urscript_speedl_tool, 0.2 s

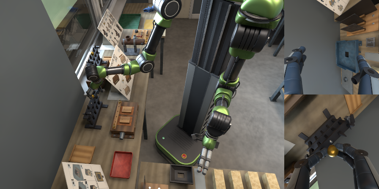R -407 971 816, -44 88 -18, -57 -43 -71, 17, tips 0 -17 144, 12 17 146, -12 18 146. L 217 879 289, -38 56 -74, 18 83 53, 126, tips 0 75 145, 12 -74 147, -12 -74 147. Base. Camera 1214, -5 77 64, 100 6 0

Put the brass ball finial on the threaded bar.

speedl(in_tool([-0.024, 0.047, 0.064, 0.27, 0.17, -0.27]), a=5) # right
rq_move(249) # right
set_thumb([0.000, 0.000, 0.000]) # right
set_index([0.000, 0.000, 0.000]) # right
set_middle([0.000, 0.000, 0.000]) # right
speedl(in_tool([0.002, 0.000, 0.000, 0.00, 0.00, 0.00]), a=5) # left
rq_move(0) # left
set_thumb([0.000, 0.000, 0.000]) # left
set_index([0.000, 0.000, 0.000]) # left
set_middle([0.000, 0.000, 0.000]) # left
set_base([0.000, 0.000, 0.00])
